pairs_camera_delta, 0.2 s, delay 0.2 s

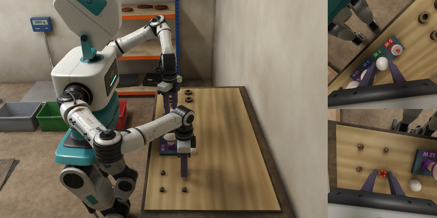R 80 242 1233, 4 85 53, 4 -53 85, 41. L 35 13 1461, 5 85 53, 60 -44 66, 46. Base. Camera 900, -4 -85 -53

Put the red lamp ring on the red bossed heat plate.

R: position x=+0 y=+0 z=+0 grip=-15 | L: position x=+0 y=+0 z=+0 grip=+11 | base forward=+0 left=+0 turn_left=+0.0
